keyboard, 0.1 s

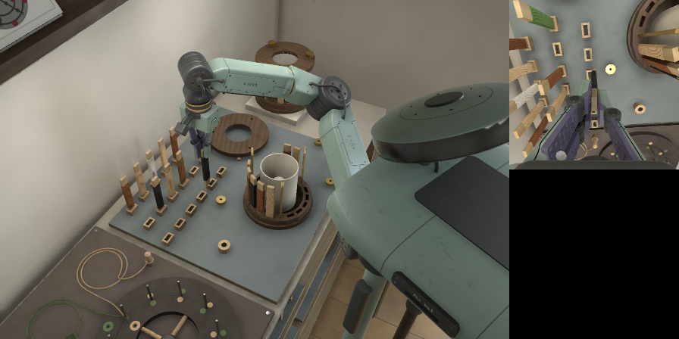R -136 853 897, 0 100 0, 84 0 -54, 7. Base. Camera 1916, 0 72 70, 100 0 0

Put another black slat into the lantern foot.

> d22 r4 w12 e6 x7
